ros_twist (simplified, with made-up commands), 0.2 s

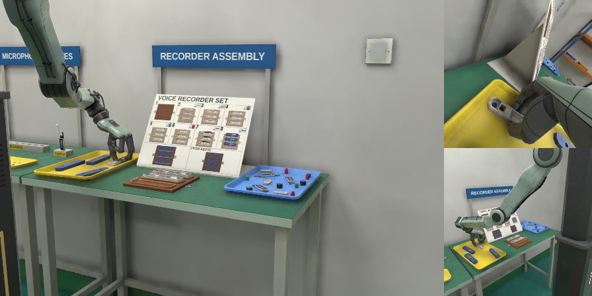R 652 135 22, 0 0 -100, 11 -99 0, 28, tips 19 31 148, 31 79 150, 9 79 150, -13 49 73. Base. Camera -740 -928 399, 90 40 -19, 41 -91 1

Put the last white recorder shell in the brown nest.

twist: {linear: {x: -0.004, y: -0.002, z: 0.042}, angular: {x: 0.01, y: 0.01, z: 0.02}}
gripper: {position: 0.013}
thumb: {thumb_x: 0.000, thumb_y: 0.000, thumb_z: 0.000}
index: {index_x: 0.000, index_y: 0.000, index_z: 0.000}
middle: {middle_x: 0.000, middle_y: 0.000, middle_z: 0.000}
ring: {ring_x: 0.000, ring_y: 0.000, ring_z: 0.000}
cmd_vel: {linear: {x: 0.000, y: 0.000}, angular: {z: 0.00}}
